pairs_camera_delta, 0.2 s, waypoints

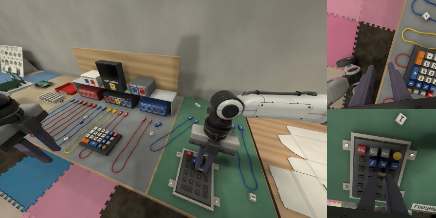R 141 213 404, -6 87 50, 94 21 -26, 17. L -380 151 368, 0 78 63, -6 -63 77, 29. Base. Head -8 39. Camera 476, 0 -78 -63

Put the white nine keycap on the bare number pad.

R: position x=+0 y=+7 z=+5 rotation rx=+0.0 ry=+0.1 rz=+0.0 grip=-17 | L: position x=+0 y=+0 z=+0 | base forward=+0 left=+0 turn_left=+0.0
